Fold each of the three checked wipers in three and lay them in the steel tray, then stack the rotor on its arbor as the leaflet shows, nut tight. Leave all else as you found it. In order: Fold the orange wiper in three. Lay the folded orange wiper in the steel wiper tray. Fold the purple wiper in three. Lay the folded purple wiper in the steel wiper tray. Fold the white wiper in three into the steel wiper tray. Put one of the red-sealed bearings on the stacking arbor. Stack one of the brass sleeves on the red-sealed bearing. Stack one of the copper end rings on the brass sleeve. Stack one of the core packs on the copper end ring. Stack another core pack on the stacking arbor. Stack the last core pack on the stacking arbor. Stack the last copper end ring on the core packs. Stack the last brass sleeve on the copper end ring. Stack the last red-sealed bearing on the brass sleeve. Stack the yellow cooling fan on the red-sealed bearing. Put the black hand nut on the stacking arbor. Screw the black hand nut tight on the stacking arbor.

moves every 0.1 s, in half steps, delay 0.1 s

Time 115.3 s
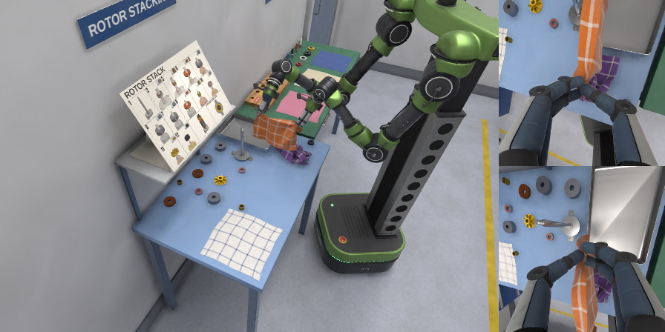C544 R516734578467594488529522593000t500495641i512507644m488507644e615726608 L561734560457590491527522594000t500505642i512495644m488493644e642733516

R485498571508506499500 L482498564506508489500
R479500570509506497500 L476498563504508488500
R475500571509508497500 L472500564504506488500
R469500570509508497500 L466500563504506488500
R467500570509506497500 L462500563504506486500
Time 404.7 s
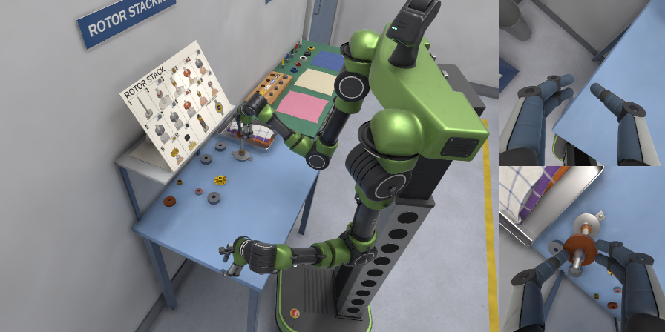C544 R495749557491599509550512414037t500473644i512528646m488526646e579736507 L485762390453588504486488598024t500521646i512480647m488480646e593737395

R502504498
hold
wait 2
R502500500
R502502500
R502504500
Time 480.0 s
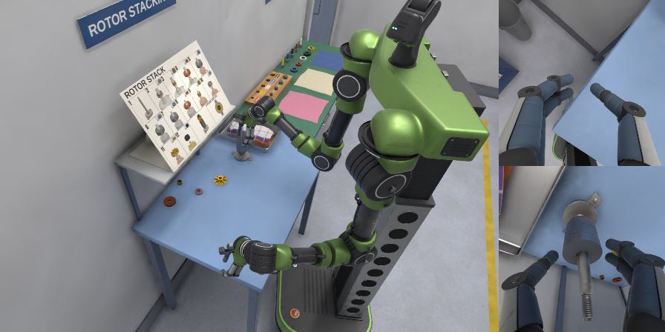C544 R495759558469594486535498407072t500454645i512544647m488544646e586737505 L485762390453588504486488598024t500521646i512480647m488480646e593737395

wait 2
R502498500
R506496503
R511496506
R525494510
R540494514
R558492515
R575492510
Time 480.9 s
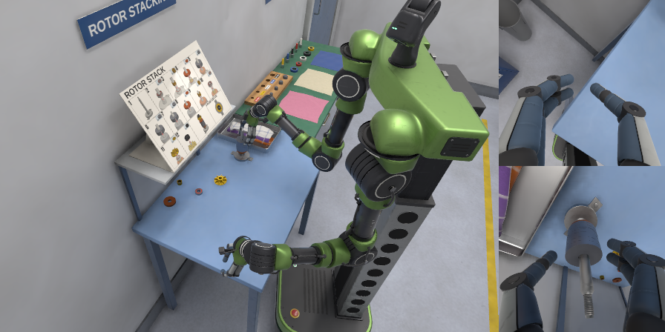C544 R498758560469594486535498407074t500454645i512545647m488545646e587737505 L484762390453588504486488598024t500521646i512480647m488480646e593737395

R579492500
R575494489500500498500
R553496470503498496500
R528498448503496492500t500501500
R504502426504494490500
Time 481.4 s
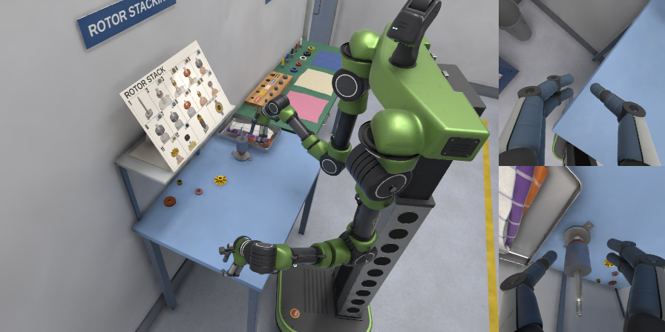C544 R512757560469594486535498407074t500454645i512545647m488545646e595737498 L485761390453588504486488598024t500521646i512480647m488480646e593737395

R485504413504492490500i500499500m500499500
R474508409504492490500
R469510414504494490500t500501500
R463516423504496488500i500499500m500499500
R458522431506498487500t500501500
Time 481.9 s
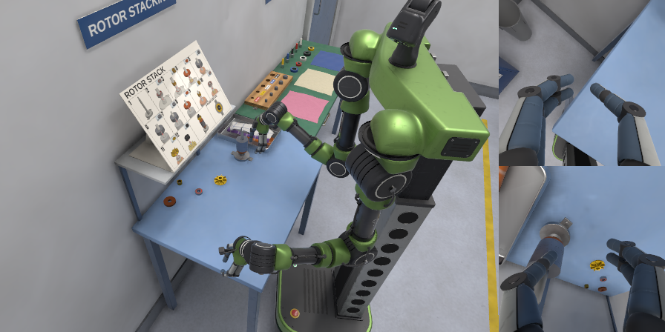C544 R510758544476596488540498408073t500454645i512544647m488544646e600737497 L484762390453588504486488598024t500521646i512480647m488480646e593737395

R457528439506498487500t500503500i500498500m500498500
R456530445504498488500t500501500i500499500m500499500
R462526458504498490500
R472520469
R483512481
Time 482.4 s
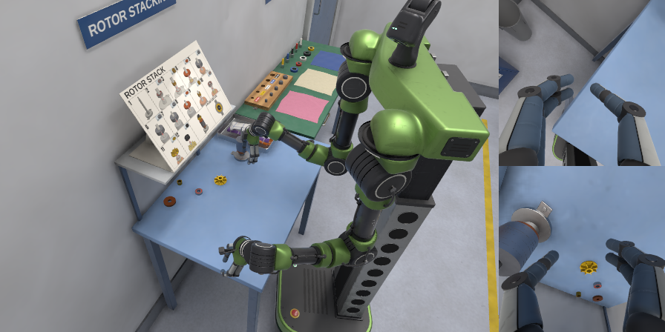C544 R501764532485598491541498409070t500456645i512543647m488543646e596737500 L484762390453588504486488598024t500521646i512480647m488480646e593737395

R493506491500500498500
hold
hold
hold
B501501500
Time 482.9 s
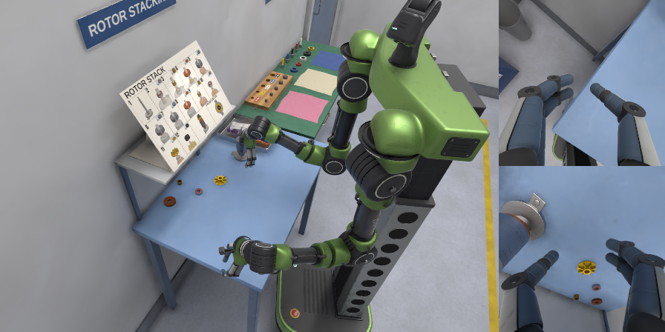C544 R499765529487599492541498409070t500456645i512543647m488543646e594737501 L485762390453588504486488598024t500521646i512480647m488480646e593737395

B507509500
B516521500
B524530500
B526533500
B522528501
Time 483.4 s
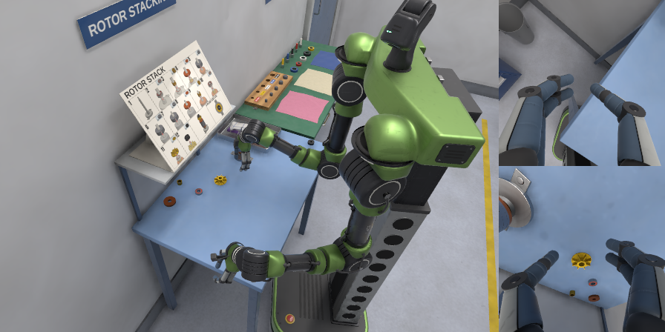C544 R491765521486599492541498409070t500456645i512543647m488543646e587737494 L477761382453588504486488598024t500521646i512480647m488480646e586737388

B513517501
hold
R514498512
hold
hold
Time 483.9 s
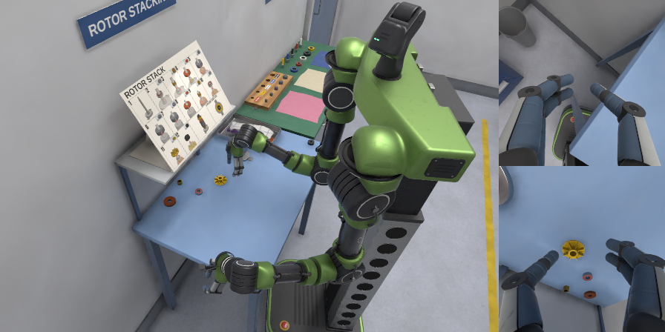C544 R486765515486599492541498409070t500456645i512543647m488543646e580737486 L472761376453588504486488598024t500521646i512480647m488480646e580736380

hold
hold
hold
hold
hold
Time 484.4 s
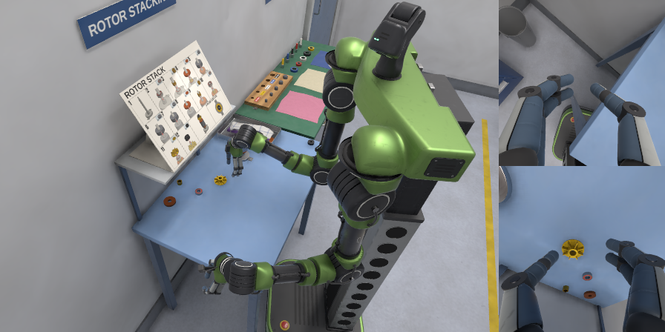C544 R484765514487599492541498409070t500456645i512543647m488543646e579737486 L470762375453588504486488598024t500521646i512480647m488480646e579737380

hold
hold
hold
hold
R501500496
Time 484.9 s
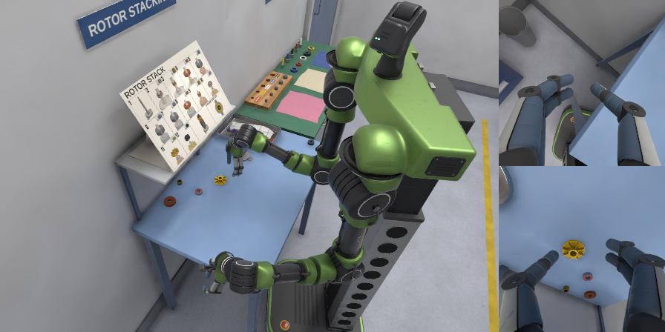C544 R485765515487599492541498409070t500456645i512543647m488543646e580737486 L471762375453588504486488598024t500521646i512480647m488480646e579737380

R498502490
R491504480500500498500
R485508469503498496500
R477512456503498496500
R470516445503498494500t500501500m500499500
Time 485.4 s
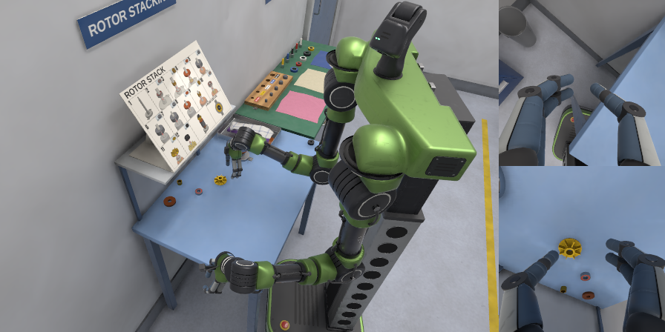C544 R483766511488599492541498409070t500456645i512543647m488543646e579737486 L471762376453588504486488598024t500521646i512480647m488480646e579737380

R466518436503498494500i500499500
R460520431503498494500
R455522428503498494500m500499500
R453524428503498492500i500499500
R446524429503498492500
